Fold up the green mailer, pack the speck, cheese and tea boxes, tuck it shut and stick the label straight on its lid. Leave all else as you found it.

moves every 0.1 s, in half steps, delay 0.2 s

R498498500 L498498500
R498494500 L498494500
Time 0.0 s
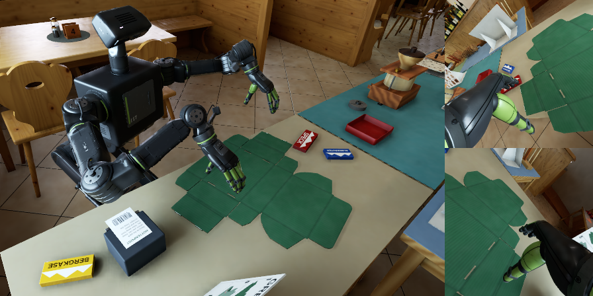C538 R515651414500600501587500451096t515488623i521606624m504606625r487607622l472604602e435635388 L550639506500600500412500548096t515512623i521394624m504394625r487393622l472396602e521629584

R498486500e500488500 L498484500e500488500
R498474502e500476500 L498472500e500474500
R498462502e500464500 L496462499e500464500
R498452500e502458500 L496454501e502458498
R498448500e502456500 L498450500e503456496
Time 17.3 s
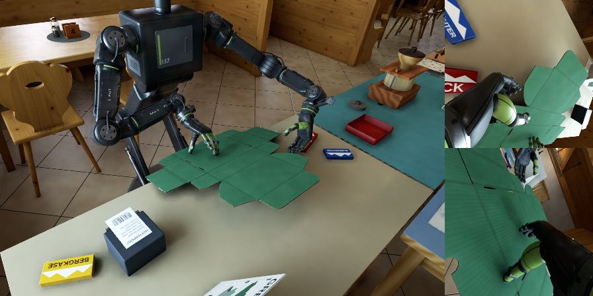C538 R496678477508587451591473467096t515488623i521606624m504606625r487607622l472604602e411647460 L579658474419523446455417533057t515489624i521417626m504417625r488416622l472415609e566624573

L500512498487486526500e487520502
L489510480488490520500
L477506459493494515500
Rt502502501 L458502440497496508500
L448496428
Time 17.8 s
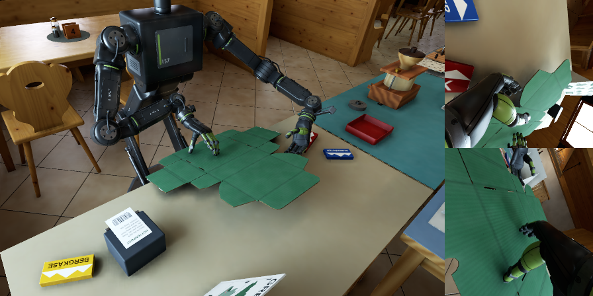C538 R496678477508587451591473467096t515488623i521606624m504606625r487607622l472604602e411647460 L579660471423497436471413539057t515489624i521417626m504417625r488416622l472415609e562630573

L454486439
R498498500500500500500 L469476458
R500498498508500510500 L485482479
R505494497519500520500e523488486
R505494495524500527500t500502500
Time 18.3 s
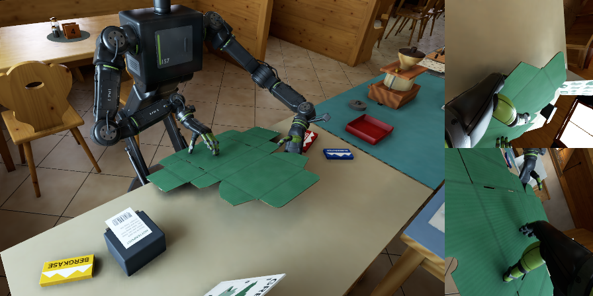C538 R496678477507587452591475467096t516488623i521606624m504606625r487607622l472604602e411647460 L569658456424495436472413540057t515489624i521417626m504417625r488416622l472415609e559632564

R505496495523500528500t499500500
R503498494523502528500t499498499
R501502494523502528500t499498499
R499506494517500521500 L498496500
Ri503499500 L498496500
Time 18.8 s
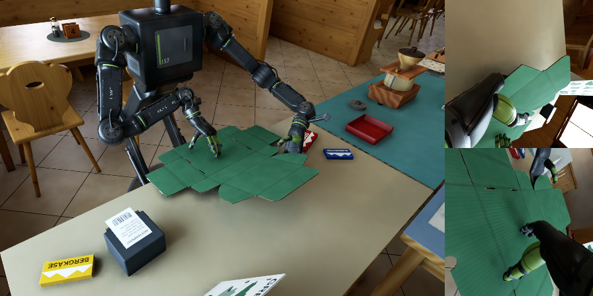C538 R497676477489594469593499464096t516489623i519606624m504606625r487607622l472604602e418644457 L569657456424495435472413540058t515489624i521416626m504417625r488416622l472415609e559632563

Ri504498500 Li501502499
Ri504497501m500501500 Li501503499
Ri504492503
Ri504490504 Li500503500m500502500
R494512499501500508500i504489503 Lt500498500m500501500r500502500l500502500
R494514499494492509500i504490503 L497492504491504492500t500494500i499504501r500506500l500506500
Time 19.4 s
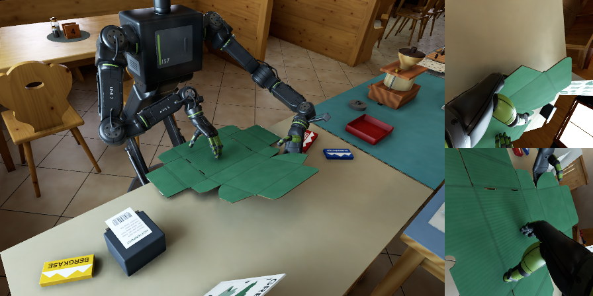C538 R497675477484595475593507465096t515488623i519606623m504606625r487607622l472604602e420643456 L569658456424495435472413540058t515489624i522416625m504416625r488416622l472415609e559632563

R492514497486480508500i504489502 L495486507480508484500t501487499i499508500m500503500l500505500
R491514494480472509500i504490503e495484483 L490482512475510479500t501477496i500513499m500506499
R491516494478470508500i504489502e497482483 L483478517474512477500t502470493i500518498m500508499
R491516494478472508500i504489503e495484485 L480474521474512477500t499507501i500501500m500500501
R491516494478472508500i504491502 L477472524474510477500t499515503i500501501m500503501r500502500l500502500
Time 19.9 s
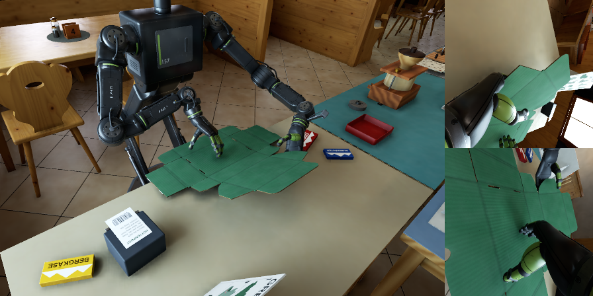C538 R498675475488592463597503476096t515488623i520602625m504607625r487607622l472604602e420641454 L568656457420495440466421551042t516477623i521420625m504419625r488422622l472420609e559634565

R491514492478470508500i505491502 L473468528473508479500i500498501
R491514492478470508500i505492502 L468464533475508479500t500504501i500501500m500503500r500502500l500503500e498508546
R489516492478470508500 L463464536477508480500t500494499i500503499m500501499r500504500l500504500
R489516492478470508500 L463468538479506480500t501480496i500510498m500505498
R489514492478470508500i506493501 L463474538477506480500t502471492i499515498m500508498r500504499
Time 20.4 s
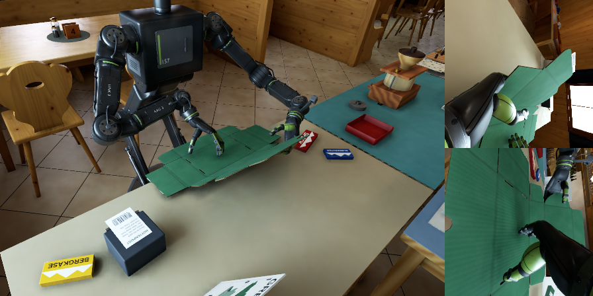C538 R498675473500582442600501502096t515488623i520598626m504607625r487607622l472604602e417637450 L562648465415500448457444571043t515481624i521421626m504423626r488424622l472422609e558637576

R489514492476472508500 L467480537474504477500t503468487i499518496m500510497r500506499
R490516490477472506500i506494501 L468486533474504477500t502484493i499512497m500505499
R490516488477470506500 L470490531474506475500t501495498r500503500
R490516486476470508500i506493502 L472492532474508475500t500501501r500498500
R490516486476472508500i506493502 L472494532476512475500t500499500m500501500r500497501
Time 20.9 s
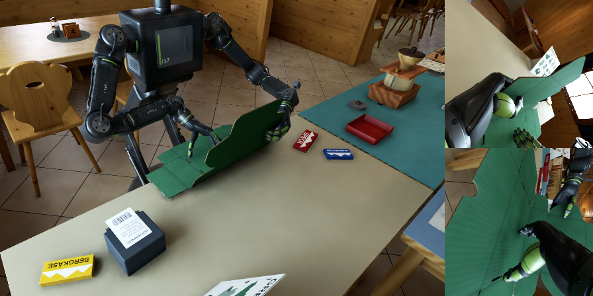C538 R498675470518568428596504528096t515488623i520597626m504607625r487607622l472604602e411633447 L553642475413507451451471582002t517449615i520434623m504432623r488430621l472425609e554641589

R490516490483482507500i507493501 L472496530476514475500t501493496i500509497m500502499
R491514494492492509500i507494501 L475498526476516475500t502491495i500509498m500502499r500502500
L475500524478518476500t503484492i500516496m500509498r500506499l500508500
Ri507493502 L477502524480518476500m500509499
Ri507492502 L475506526480520476500t503484492i500517495m500509499r500505499l500507500
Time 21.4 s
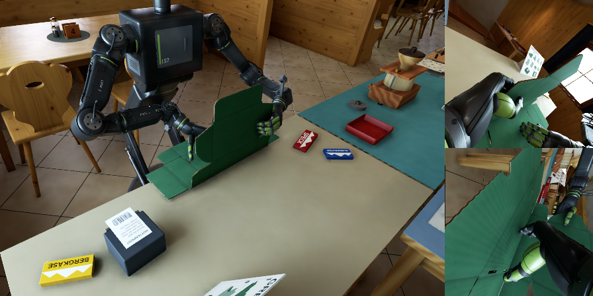C538 R499674468533556424589510545096t515488623i520599626m504607625r487607622l472604602e407629444 L546642483411518458458502591002t517451616i520434623m504433623r488428622l472425609e548646594

Ri508493501 L473506524480520476500t503481489i500518494m500508498r500504499l500505500
Ri508493501 L473506524482518475500t503479488m500509498
R490514496 L473508524482518473500i500518494r500503500l500503500
L473510524483518471500t504477487
L473514524483518471500t504476486i500519494m501510497l500502500
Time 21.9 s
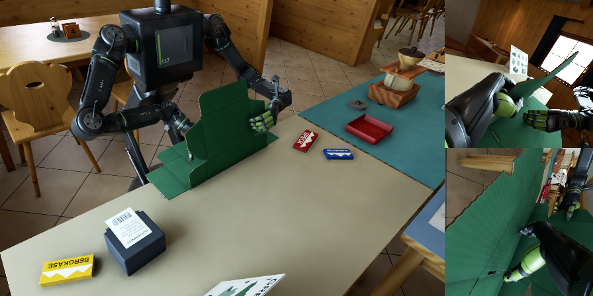C538 R499674468533556424588510546096t515488623i520597626m504607625r487607622l472604602e407629444 L540645490411532468476528593001t517452618i520436624m504436624r488436620l472435609e545648594

L473518524485516471500t504475485r500502500e500498512
L472520521485514471500e500498514
L479516515490512478500t503474483i500520493m500511496r500502500l500502500
hold
L494504497t503473483r500502500
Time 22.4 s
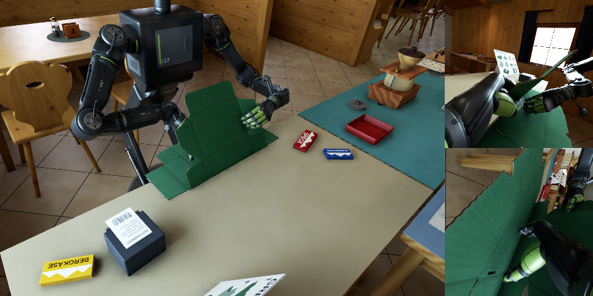C538 R499674468533556424588510546096t515488623i520597626m504607625r487607622l472604602e407629444 L534649497418550472499547588002t517453620i520436625m504436625r488439620l472438609e544648597

hold
hold
L504496489506492511500t504472482i500519493r500502500
L511490482510482522500t503475485i500518494m501509497
L514486478514480527500t502479487i500515495m501508497r500501500
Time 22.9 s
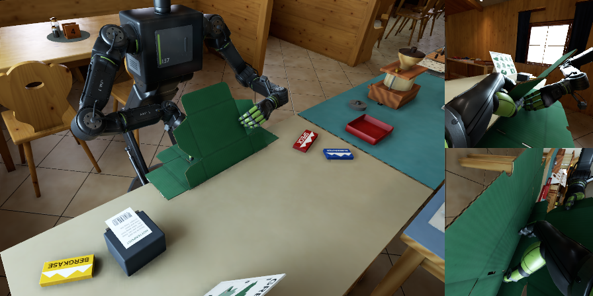C538 R499674468533556424588510545096t515488623i520597626m504607625r487607622l472604602e407629444 L534650498419552473503549587002t517453620i520436625m504436625r488441620l472440609e543649597

Ri508493501 L514486476515482529500t501485492i500511497m500506498
L516486476517482529500t500495498i500503499m500502499
L516486476517482529500t500501500i500499500m500498500r500499500l500499500
Ri508494502 L517488474517482529500t500502500i500499500r500499500
L519490473517482529500t500501500
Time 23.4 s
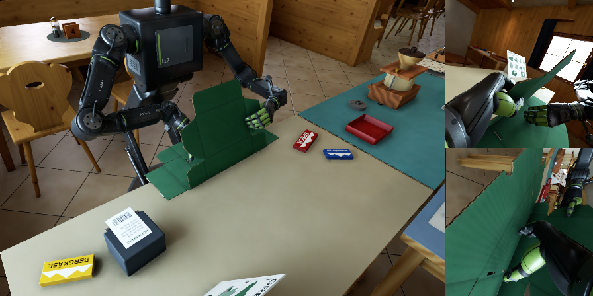C538 R499674468533556424588510546096t515488623i521597626m504607625r487607622l472604602e407629444 L538646492414534462474536590002t517453620i520436625m504437625r487441621l472440609e542650598

L521492471519484528500t500502500i500498500m500498500r500498500l500497500
L524492470521486528500t500503500i500496500m500499500r500497500l500496500
L524494470524488527500i500498500r500497500
Ri508495501 L525494472526492527500t500509501m500499500r500495500l500493500
Ri508496500 L525496472526496525500t499512503i501501500r500494500
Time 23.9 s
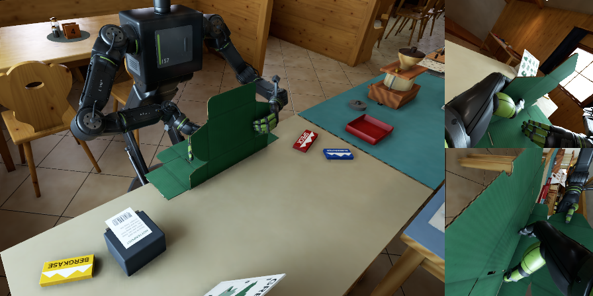C538 R499674468533556424588510546096t515488623i521597627m504607625r487607622l472604602e407629444 L544643484413518454455510589008t517456620i520432625m504434625r487437621l472436609e544648597

L526498470526496523500t499514503i501499500m500497500r500494500l500494500
Ri508497500 L526500468528496523500t499511503m500497500
L528502466528494525500t499510502i500496500m500496500r500497501l500496500
Ri508496501 L529506464526494525500
L529512464526494523500t500506500i500496500m500496500r500497500l501496500
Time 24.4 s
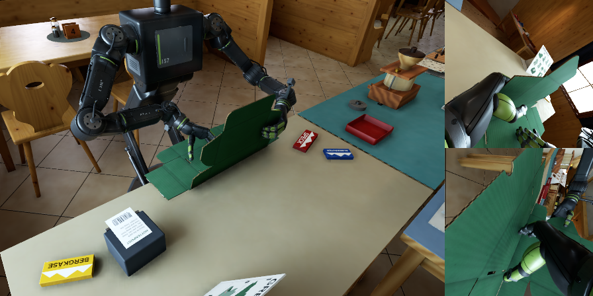C538 R499674468533556424588510546096t515488623i521597626m504607625r487607622l472604602e407629444 L552642476412509453453477585026t515472624i521431625m504431625r487430621l472428609e552643590

Ri508495501 L531516465526494523500t500504500
Ri508494501 L530516467526496523500t500504500i500497500m500496500r500496500l500496500
Ri508494502 L533518473528498523500t500503500l500498500
Ri508493502 L536520478528498523500t500504500i500496500m500496500r500496500l500496500
L539524487529500521500
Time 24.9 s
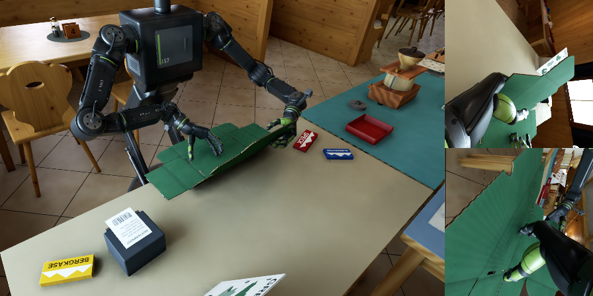C538 R499674468533556424588510546096t515488623i521597626m504607625r487607622l472604602e407629444 L560646467413500450458447573040t515480624i521426625m504425625r487425622l472423609e557638579

L545522498527500521500t500505500i500495500m500496500r500495500l500495500
Ri508495501 L551516511521500518500l500497500
L556510526516500513500t500506500i500495500m500495500r500495500l500495500
Ri508496500 L566506542513500508500
L570504551509500506500
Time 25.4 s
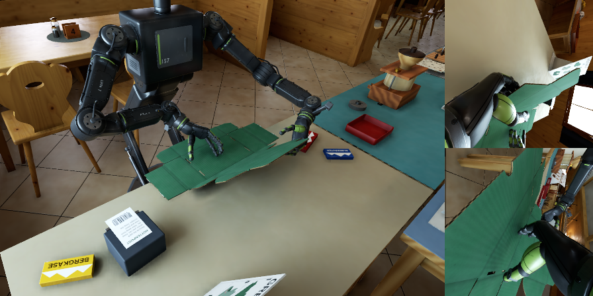C538 R499674468533556424588510546096t515488623i521597627m504607625r487607622l472604602e407629444 L573652467414494449471424558051t515486624i521420625m504420625r487419622l472417609e561631567

Ri508497500 L545500534
Ri508496501 L512498510
Ri507496501
L496498499
Ri507495501
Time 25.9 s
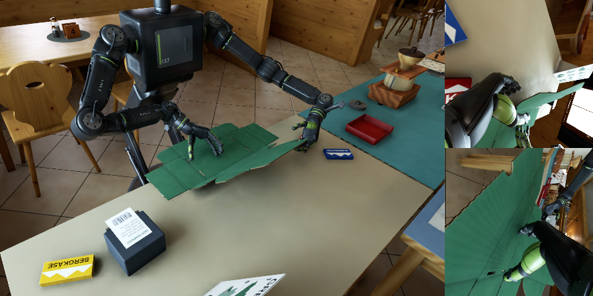C538 R499674468533556424588510546096t515488623i521597626m504607625r487607622l472604602e407629444 L585653475414494449474420554057t514489624i521417625m504417625r487417622l472414609e564626564

hold
Ri507494501 Lt501504500i500496500m500496500r500496500l500497500
L497496506498506487500t501516500i500484500m500484500r500484500l500487496
L496494511494512475500i500485500r500486500e511490516
Ri507494502e509498497 L497494516493514468500r500490500
L495494517492514466500t500503500
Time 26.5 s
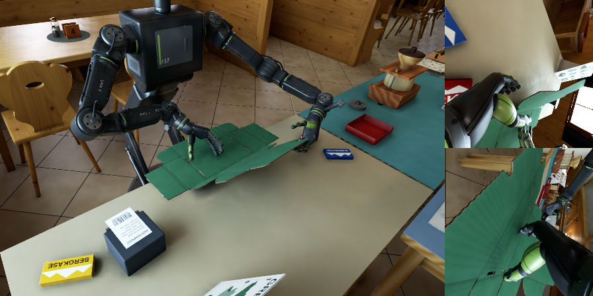C538 R499674468533556424588510546096t515488623i521597626m504607625r487607622l472604602e407629444 L585653476412499452471422555076t515499625i521407626m504407625r487407622l472406607e564626565

L495496515492516466500
L494496513492516466500
Ri507495501 L494494513491514468500
Ri507496500 L493496515489514468500
Ri507497500 L493496515489514468500
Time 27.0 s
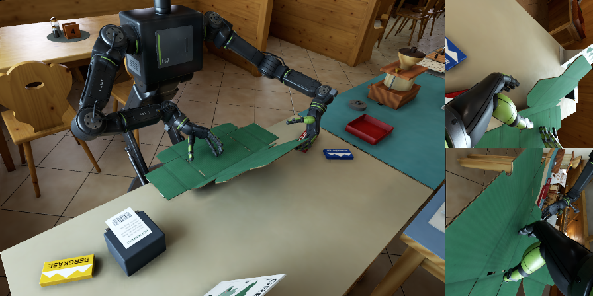C538 R499674468533556424588510546096t515488623i521596627m504607625r487607622l472604602e407628444 L584653480410524464457438566088t515505624i521402625m504401625r487401622l472401605e566624571

Ri507497500 L492496513489514468500
Ri507496501 L492494513489516468500
Ri507494502 L492496513489516468500
L492496513487514469500
Ri507496501 L492496511487514469500
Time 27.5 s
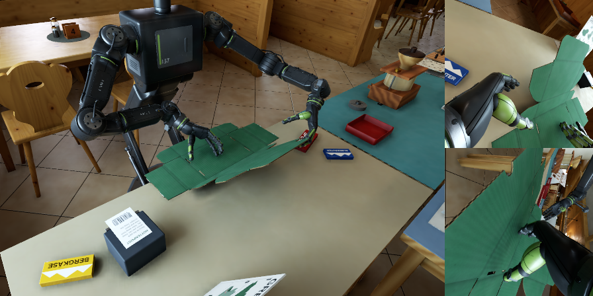C538 R499674468533556424588510546096t515488623i521597626m504607625r487607622l472604602e407628444 L583653484417548473451460578088t515505625i521402625m504401625r487401622l472401605e567624578

Ri507497500 L492498513487514469500
Ri507498500 L490498510485514469500
L490498510485514469500
Ri507496501 L490498510485516471500
L490500512485516471500
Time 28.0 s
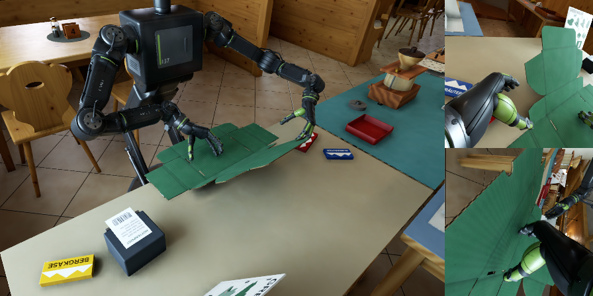C538 R499674468533556424588510546096t515488623i521597626m504607625r487607622l472604602e407628444 L581654488431568475454485588088t515505625i521402625m504401625r487401622l472401605e567624586

L490500512485514471500
L490500510483514471500e495500530
L490500508481516472500e493502527
L490502508480516474500
L490504510480516474500
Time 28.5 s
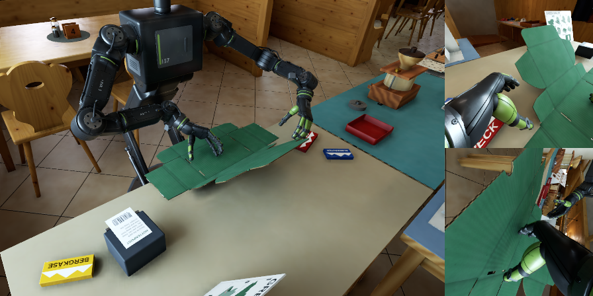C538 R499674468533556424588510546096t515488623i521597626m504607625r487607622l472604602e407628444 L580654491446580473465507593088t515505625i521402625m504401625r487401622l472401605e565625593

L490504508480516476500
L493504507477518478500
L493504507477518480500
L493506505475518479500
L493506503474520483500
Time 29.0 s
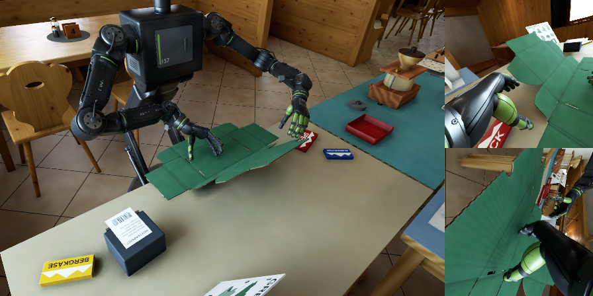C538 R499674468533556424588510546096t515488623i521597626m504607625r487607622l472604602e407628444 L579656493461585464485532593088t515505625i521402625m504401625r487401622l472401605e562628599

L495508503474522485500
L494508499471522489500
L491510492471522491500
L490510488473522491500
L487510483473522493500
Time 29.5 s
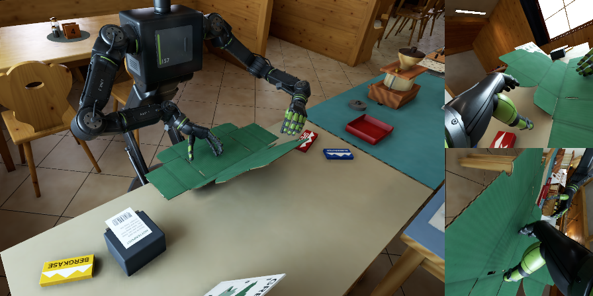C538 R499674468533556424588510546096t515488623i521597626m504607625r487607622l472604602e407628444 L577658493465579449510557581088t515505625i521402625m504401625r487401622l472401605e557636598

Ri507495501 L485510479470522495500
L484512477470522495500
L482510475472522497500
L482512475472524497500
L484512473472524499500
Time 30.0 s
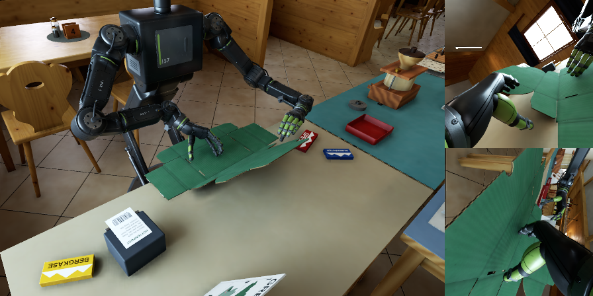C538 R499674468533556424588510546096t515488623i521597626m504607625r487607622l472604602e407628444 L574661488458565437529576559088t515505625i521402625m504401625r487401622l472401605e553643585

L483512471475522502500
L463506467484514501500
L445504468494506499500
Ri507495501 L457502480
L483498493
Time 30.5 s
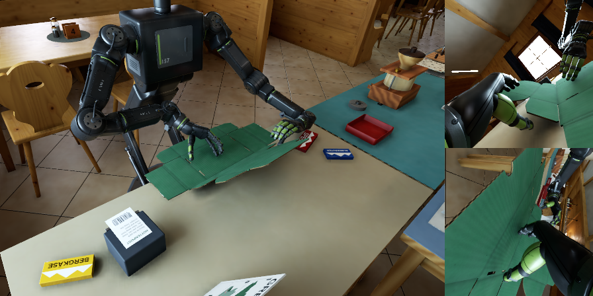C538 R499674468533556424588510546096t515488623i521597626m504607625r487607622l472604602e407628444 L566663480446551433537586535088t515505625i521402625m504401625r487401622l472401605e552642566

hold
hold
Ri507494501
hold
L496498499
Ri506493502
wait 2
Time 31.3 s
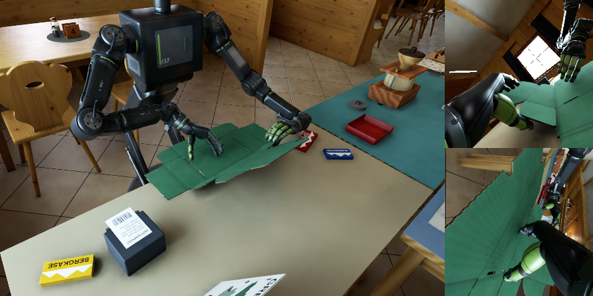C538 R499674468533556424588510546096t515488623i521597626m504607625r487607622l472604602e407628444 L562664478446551433537586536089t515505624i521402625m504401625r487401622l472401605e549644566

Ri507495501 L487484516497512493500e510494510
Ri507496500 L474472532494524487500t500499500i500501500m500501500r500504500l500501501e515490517
Ri507497500 L469468535493530484500t500490501i500506501m500503500r500506500l500505502e514490515
L464472532495530485500t501477502i500512502m500507501e511492508
L461476526495528485500t501466500i500517502m500509501e509494506
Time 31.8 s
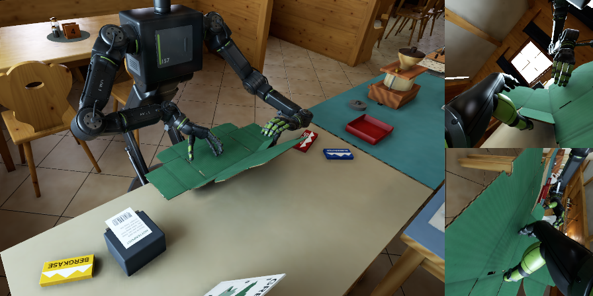C538 R499674468533556424588510546096t515488623i521597626m504607625r487607622l472604602e407628444 L559660482442553439547584528088t515505624i521402625m504402625r487403622l472401605e551643568

L458480519495528485500t501478500i500510501m500506500
L459484511495528483500t501483499i500507500m500504500
Ri507495501 L459488505495528481500t500519498i500494498r500504500l499500500
L448490497495526483500t500527497i500491498m500499500r500502500l499497499
L436496485496520487500t500530496l499497499
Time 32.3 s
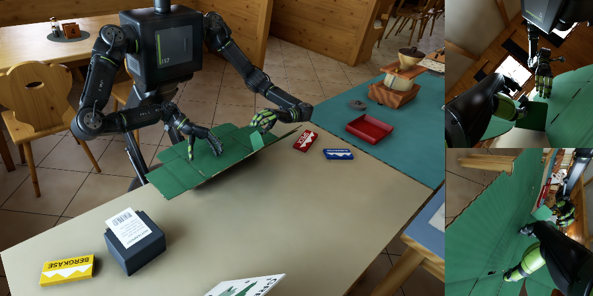C538 R499674468533556424588510546096t515488623i520597626m504607625r487607622l472604602e407628444 L548655488436560452565576509046t515475626i521419627m504411626r487407622l473410609e553641569

Ri507494501 L429508465497510493500t500519496
Ri507494502 L430522449498500500500
L450538436497494506500t500502500
L473546434495492505500t500496501
L489532457t499493501
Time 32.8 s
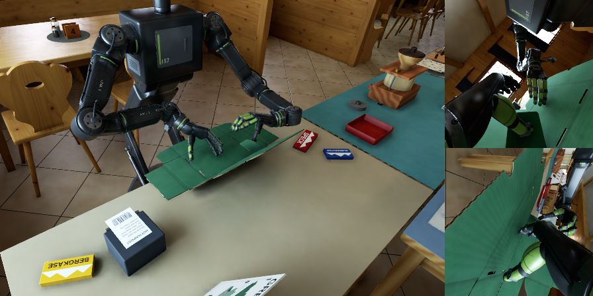C538 R499674468533556424588510546096t515488623i520597626m504607625r487607622l472604602e407628444 L532658480436564457570571500085t516510621i521410625m504410626r487409622l473409609e549644563

Ri508494501 Lt499492501
Ri508495501 L502498500500500500500
Ri508496500 Lt499496501
Lt499498500
Ri508497500
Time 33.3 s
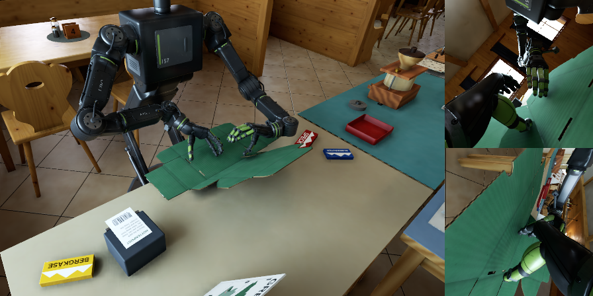C538 R499674468533556424588510546096t515488623i521597627m504607625r487607622l472604602e407628444 L530664473436562454569572501076t515501623i521410625m504410626r487409622l472409609e545644556

Ri508494502 Lt499499500
Ri508493502 L499496506t499499500
L503476531500502498500t499499500
Ri508495501 L510454557503506496500t500499500e525500553
Ri508496501 L528440560503508496500t500499501e534486547
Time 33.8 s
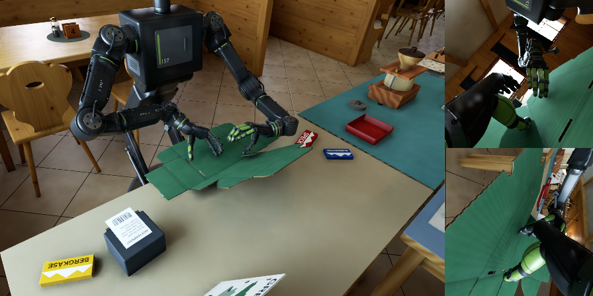C538 R499674468533556424588510546096t515488623i521597626m504607625r487607622l472604602e407628444 L530663473436562454569572501073t514498623i521410625m504410626r487409622l472409608e545644556

L542434548503506496500t501500501e536476529
L553430536502500500500e533472518
Ri508497500 L552436527503498505500e530474515
Ri508497500 L534460516e519482507
Ri508498500 L511486506e506494501
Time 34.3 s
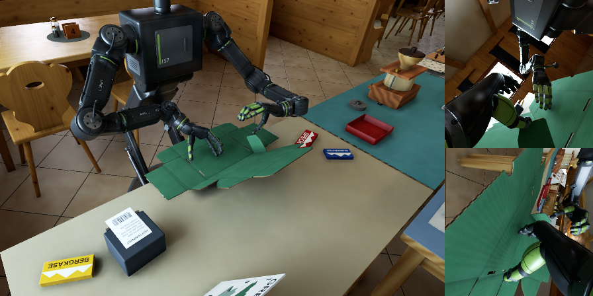C538 R499674468533556424588510546096t515488623i521597626m504607625r487607622l472604602e407628444 L540646487436564458571571500073t515497624i521409625m504410626r487409622l472409608e553641567

Ri508496501
Ri508495502
Ri508494502
Ri508496501 L498498500500498500500
R492512499t500506502i506496501m500496500r500496500l500498501 L496498501
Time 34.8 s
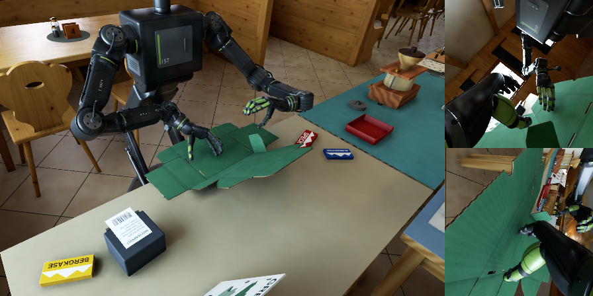C538 R499674468533556424588510546096t515488623i521597626m504607625r487607622l472604602e407628444 L543643488435564458570572501073t515497624i521409625m504410626r487409622l472409608e555638568

R492486499t500518502i502491500m500488500r500488500l500491505 L472504519492492499500
R496454499502502511500i501491499m500488500r500488500 L438510542482482497500
R504450501512502514500m500488500r500488500l501493503 L417512558482478499500
R511474506521500518500t499510499i498495498m500488500r500488500l501489503e530464479 L412510564484478501500
R515492507527500519500t499511499i499490499m500488500r500488500l500488502e529466483 L414514562487478504500
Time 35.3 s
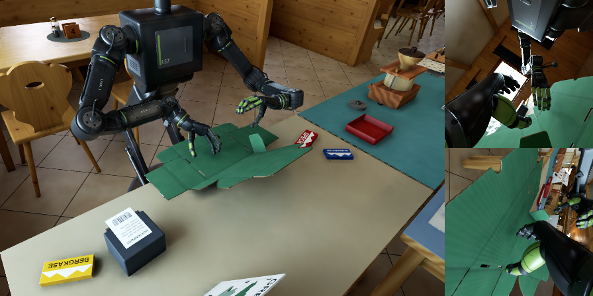C538 R498669468530559425588513545072t516504625i522588626m504595625r488595622l472596607e408626442 L534645494441561448571570502073t515497624i521409625m504410626r487409622l472409608e552644578

R517496505529502519500t500513500i500488500m500488500r500488500l499488501e527468484 L414518560491480505500
R515496505531502520500t500511500i500487500m500488500r500488500 L413522556491480506500
R513498504531502520500t500509500i500494500m500488500r500488500l500492499 L413526554489478506500
R515498507529502519500t500502500i500495500m500495500r500495500l500497500 L415532546486478508500
R515498507529500519500t500502500i500497500m500495500r500496500l500496500 L417540536480478509500
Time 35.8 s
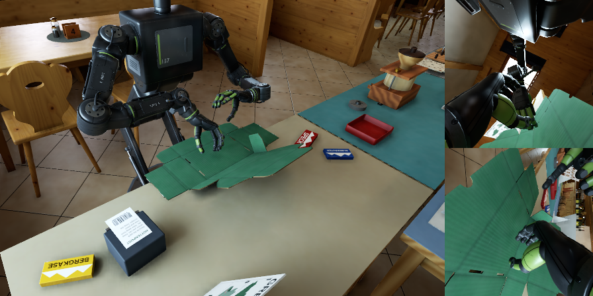C538 R502668470516581443586516548040t515520624i521574625m504577625r488576622l472579610e415617438 L512650509451553430567573509073t515497624i521409625m504410626r487409622l472409608e533652608

R515498505531502520500i500499500m500499500l500497500 L423546523476480510500
R515500505531502520500t501514497i500493499m500496499 L430548516474482510500
R515502505531502520500t500503500i500498500m500499500 L437550509472484511500e397502506
R516502503529502517500t501513497i500492499m500495499 L440552506472484511500
R517502505529502517500t500494502i500503501m500501501 L444558504470486511500
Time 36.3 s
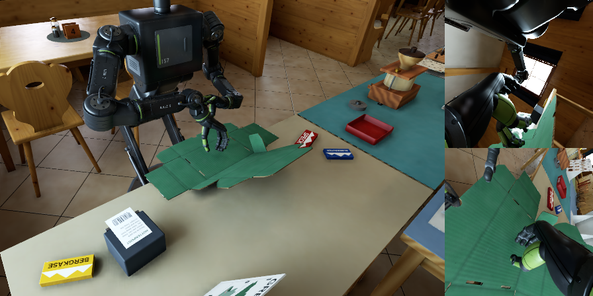C538 R506668472501594466584518552030t515525624i521570625m504571625r488571622l472573609e422612436 L493659516462535414560580506073t515497624i521409625m504410626r487409622l472409608e500654623

R517504505529502519500t500494501 L449562501472488509500
R513514504526500517500 L487552480481492507500
R510524502518500511500i500502500 L534536455
R506536501511500506500 L543518461
R504542503 L521506483
